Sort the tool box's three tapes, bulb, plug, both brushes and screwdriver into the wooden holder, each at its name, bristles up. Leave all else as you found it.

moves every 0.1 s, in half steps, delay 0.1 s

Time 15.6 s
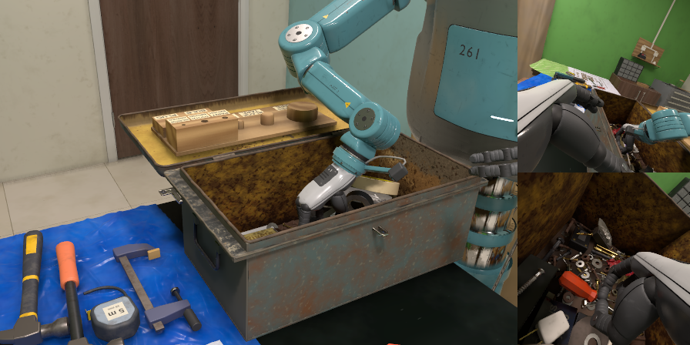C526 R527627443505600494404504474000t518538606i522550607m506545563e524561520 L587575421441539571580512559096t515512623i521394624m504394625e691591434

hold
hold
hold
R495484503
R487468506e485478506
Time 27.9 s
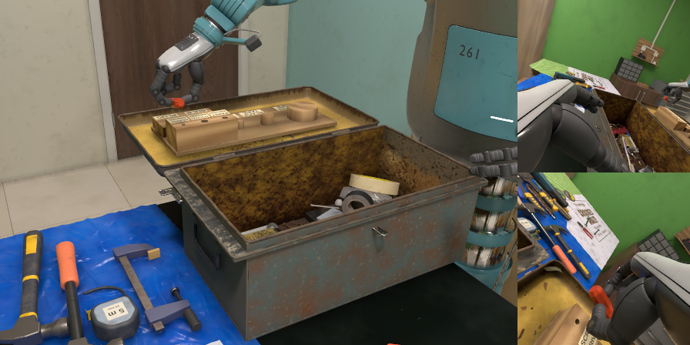C526 R460580483484599497415485449006t518531607i518560609m506544563e512535566 L587575421441540571580512559096t515512623i521394624m504394625e691591433

R475514474463512496500
R476514475463514496500
R476512475463514496500
R480508477463514496500
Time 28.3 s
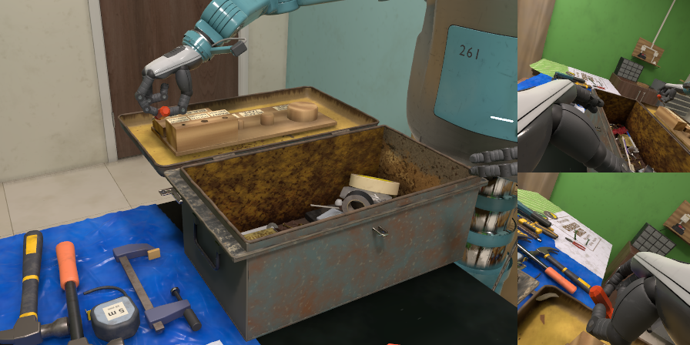C526 R454583476486595472410476463006t518531607i518560609m506544563e512540566 L587575421441540571580512559096t515512623i521394624m504394625e691591433

R485500481465514495500
R490490490465514495500
R499480496467516494500e506508515
R507470503466516492500
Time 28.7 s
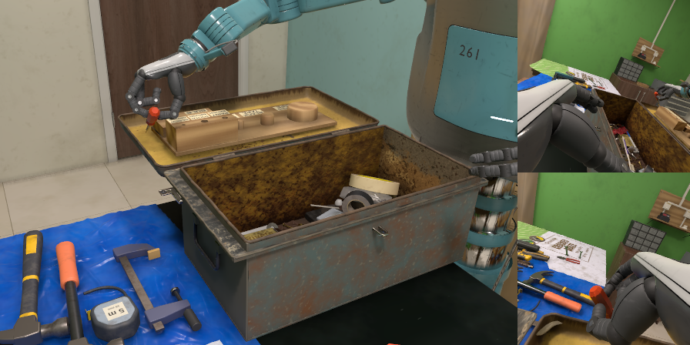C526 R451582472485585450406472480006t518531607i518560609m506544563e514544566 L587575421441540571580512559096t515512623i521394624m504394625e691591433

R512460507467516491500
R516462513466516489500
R519466516466518489500
R519472521469516490500
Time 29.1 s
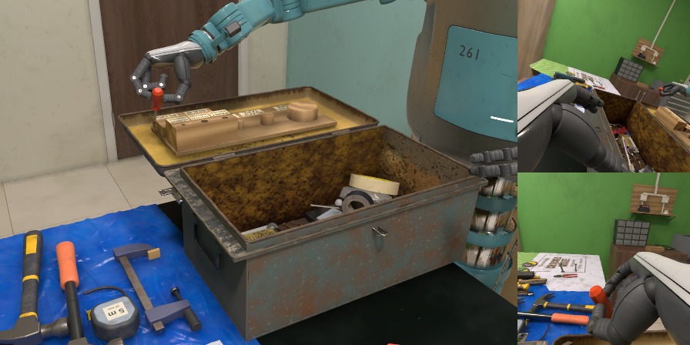C526 R454574473483572432403476498006t518531607i518560609m506544563e516545572 L587575421441539571580512559096t515512623i521394624m504394625e691591433

R519478521469514490500
R517484522470514491500
R516488520473514492500
R516492520476512493500
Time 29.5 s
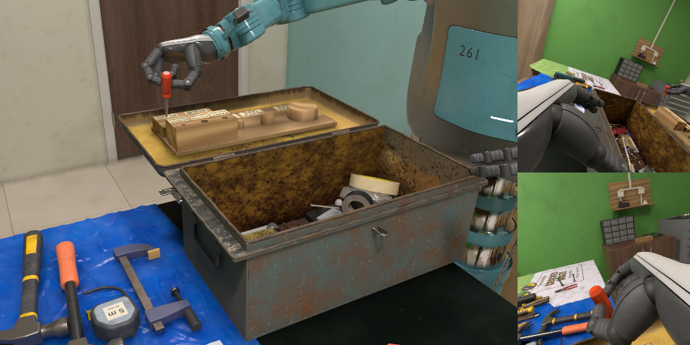C526 R458569477479556420402484514006t518531607i518560609m506544563e519547579 L587575421441539571580512559096t515512623i521394624m504394625e691591433

R515494519477510491500t499507496i502490494m500501499
R512494518478510493500
R511494517481510494500
R512498514484508494500
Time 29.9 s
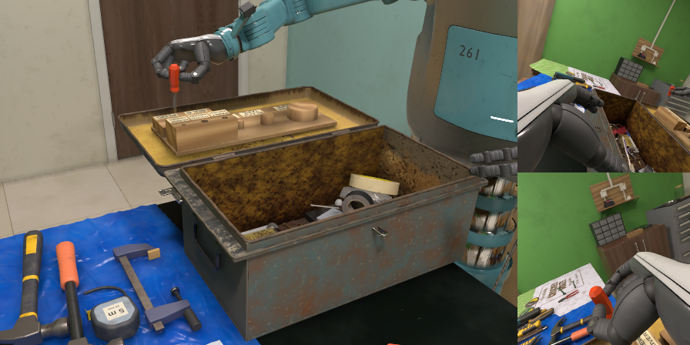C526 R461567481475543413403492524007t518532607i518560609m506545562e522549584 L587575421441539571580512559096t515512623i521394624m504394625e691591433

R510500510485506496500
R508508509488506496500
R506514508491504497500e506504505
R504520502494502499500e504504502
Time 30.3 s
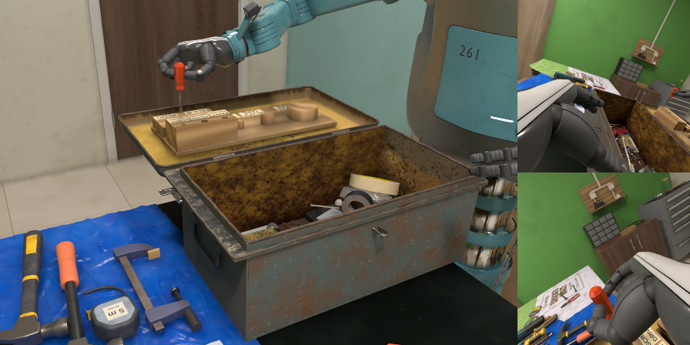C526 R463567483472535410404498529007t518532607i518560609m506545562e524550586 L587575421441540571580512559096t515512623i521394624m504394625e691591433

R501518502
R500514500
hold
hold
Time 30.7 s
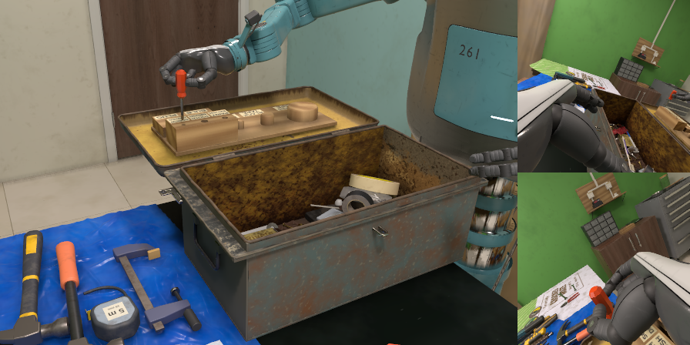C526 R463570484472533410404499530007t518532607i518560609m506545562e525551587 L587575421441539571580512559096t515512623i521394624m504394625e691591434

R500500500
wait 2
R500502500499500498500
R499506503498500497500e504508502
R499510503e507514503
R499514503499500498500e507514500
R500512500e507514500
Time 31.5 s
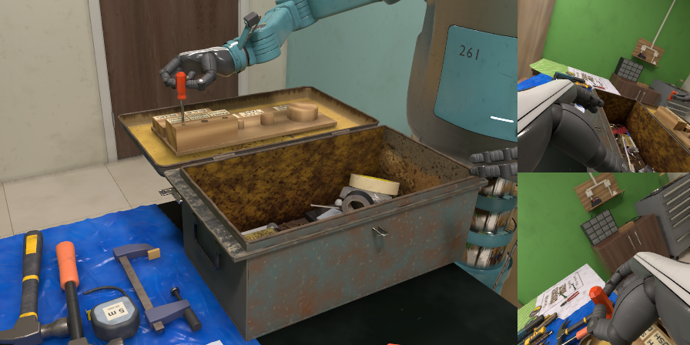C526 R463572484472533410404501530007t518532607i518560609m506545562e526553587 L587575421441539571580512559096t515512623i521394624m504394625e691591433

R500512500e508516497
R500512500e506516498
R500508500e506514498
hold
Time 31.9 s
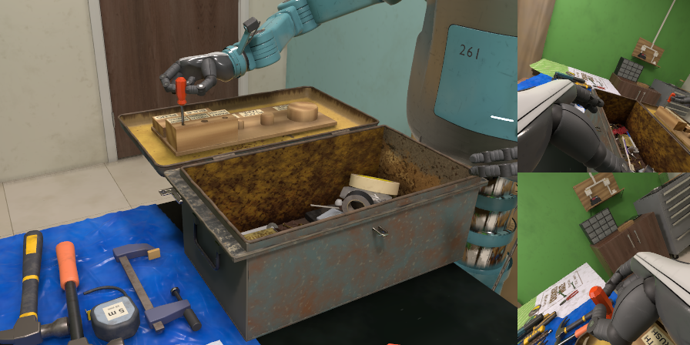C526 R463574484472532410404501529007t518532607i518560609m506545562e527556586 L587575421441539571580512559096t515512623i521394624m504394625e691591434

hold
hold
R500510500
R501518502e509518499
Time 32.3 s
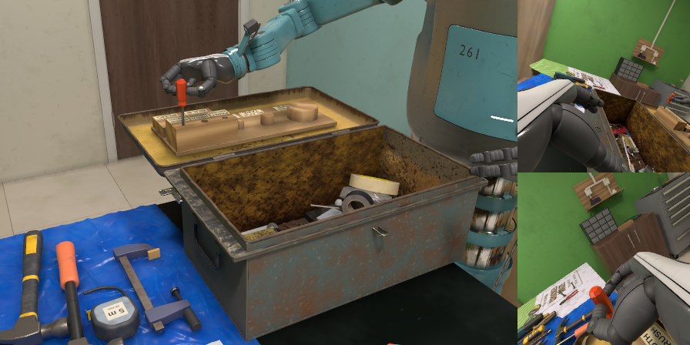C526 R463575484472532410404501530007t518532607i518560609m506545562e528557586 L587575421441540571580512559096t515512623i521394624m504394625e691591434

R501522502e512524497
R500522500e511524495
R499520498e511522495
R500520500e513522494
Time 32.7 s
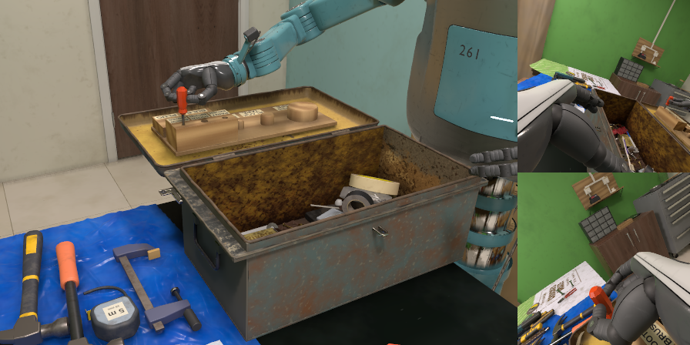C526 R463579484472532410404501529007t518532607i518560609m506545562e530561586 L587575421441540571580512559096t515512623i521394624m504394625e691591433

R500516500e511520495
R502514499e509518496
R500510500
R500508500
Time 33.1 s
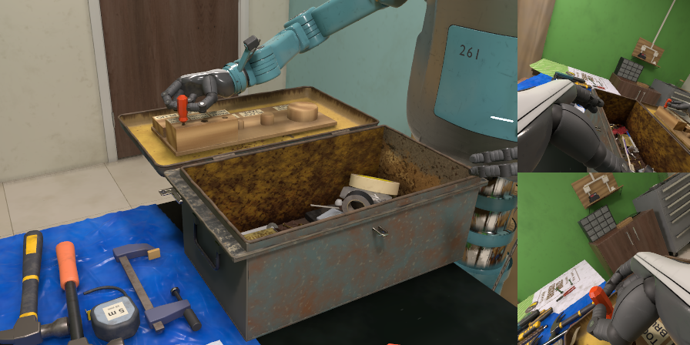C526 R463583484472532410404501529007t518532607i518560609m506545562e532565584 L587575421441539571580512559096t515512623i521394624m504394625e691591433

R500506500
hold
hold
Rt500505498i502492496
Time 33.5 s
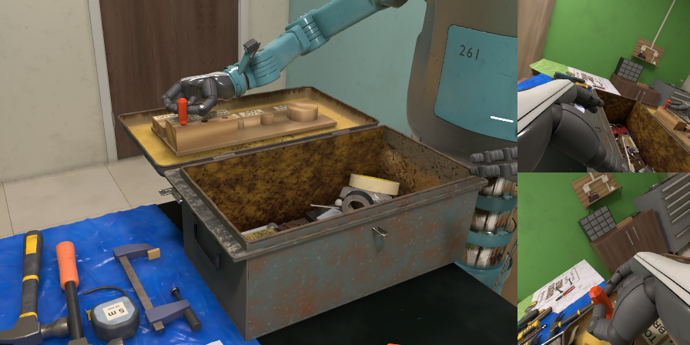C526 R463584484472532410404501530007t518532607i518560609m506545562e533566584 L587575421441540571580512559096t515512623i521394624m504394625e691591433

Rt500502499i501497499
Rt500499500i500501500
Rt500498500
Rt500497500i499502499
